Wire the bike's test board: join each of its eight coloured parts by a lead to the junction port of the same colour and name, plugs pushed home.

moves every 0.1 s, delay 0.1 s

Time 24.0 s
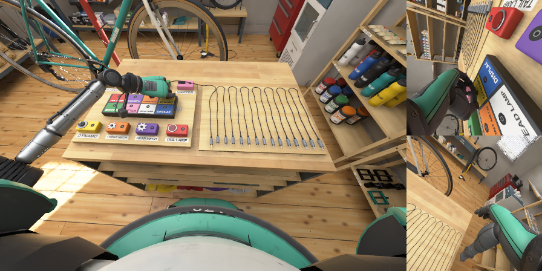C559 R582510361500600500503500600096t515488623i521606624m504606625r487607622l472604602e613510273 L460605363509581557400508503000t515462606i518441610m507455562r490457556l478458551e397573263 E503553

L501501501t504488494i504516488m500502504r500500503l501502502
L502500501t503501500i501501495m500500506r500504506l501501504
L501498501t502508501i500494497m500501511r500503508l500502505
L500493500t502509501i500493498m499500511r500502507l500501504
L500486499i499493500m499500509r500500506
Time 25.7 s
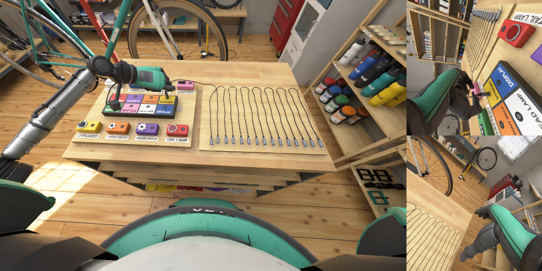C559 R582510361500600500503500600096t515488623i521606624m504606625r487607622l472604602e613510273 L461593360508582557400508503010t518471607i518435607m506456575r490460566l479460559e394569264 E503553

L516484480490493498500
L522491479487491497500
L525495478485490496500
L527497476484490496500
L527496476484490496500
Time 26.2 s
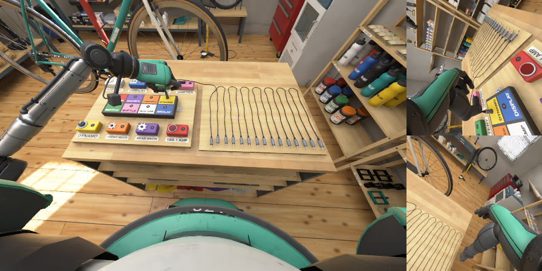C559 R582510361500600500503500600096t515488623i521606624m504606625r487607622l472604602e613510273 L470585349506591541402512488010t518471607i518435607m506456575r490460566l479460559e394567265 E503553

L526497477484490496500
L526497477484490495500
L527498477485489495500
L526499477485489496500
L524504478484490496500
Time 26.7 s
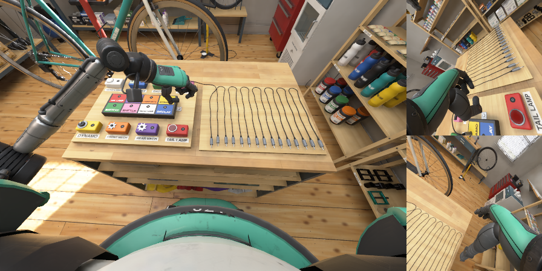C559 R582510361500600500503500600096t515488623i521606624m504606625r487607622l472604602e613510273 L484584335509598515407514465010t518471607i518435607m506456575r490460566l479460559e399570270 E503553

L521511481484490496500
L518520484484490496500
L516526486484490495500
L515529487485490495500
L515530487486490496500
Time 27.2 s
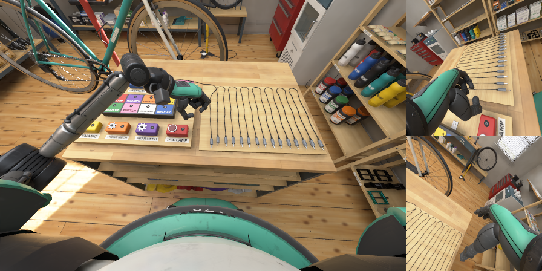C559 R582510361500600500503500600096t515488623i521606624m504606625r487607622l472604602e613510273 L496592325517598487417507445010t518471607i518435607m506456575r490460566l479460559e405576270 E503553

L511529490488492497500
L508526493492495498500
L504519496496497499500
L501512499
L500506499
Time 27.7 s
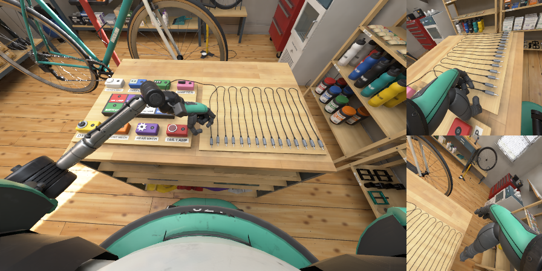C559 R582510361500600500503500600096t515488623i521606624m504606625r487607622l472604602e613510273 L502606320525593472425500434010t518471607i518435607m506456575r490460566l479460559e408582266 E503553

hold
L500500500
hold
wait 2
L504501495
L510503490500499500500
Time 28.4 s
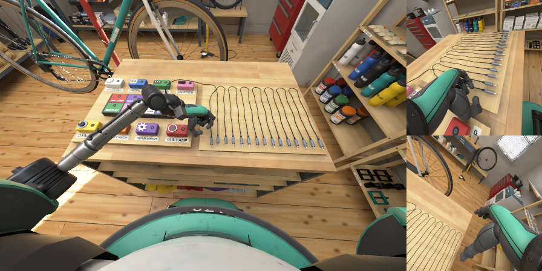C559 R582510361500600500503500600096t515488623i521606624m504606625r487607622l472604602e613510273 L502608320525593472425500434010t518471607i518435607m506456575r490460566l479460559e408583265 E503553

L514505486500498500500
L515507485500498500500
L511510489
L506511494500499500500
L501511497
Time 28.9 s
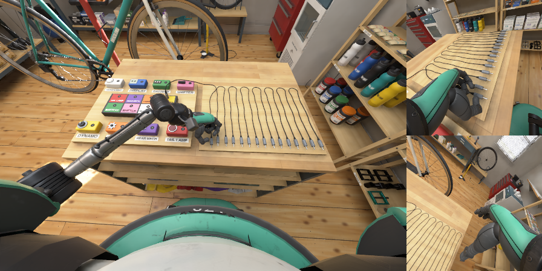C559 R582510361500600500503500600096t515488623i521606624m504606625r487607622l472604602e613510273 L508612314526593473427500432010t518471607i518435607m506456575r490460566l479460559e410586263 E503553

L499510498
L498508499
L497506500
L497505500i499500501
L499504500
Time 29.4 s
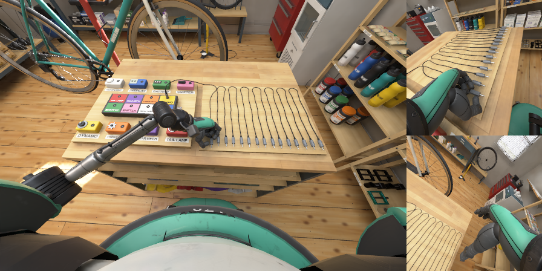C559 R582510361500600500503500600096t515488623i521606624m504606625r487607622l472604602e613510273 L508617313526593473427500432010t518471607i518435607m506456575r490460566l479460559e410586261 E503553

hold
L500502500
Lt499501500
Li500501500
hold
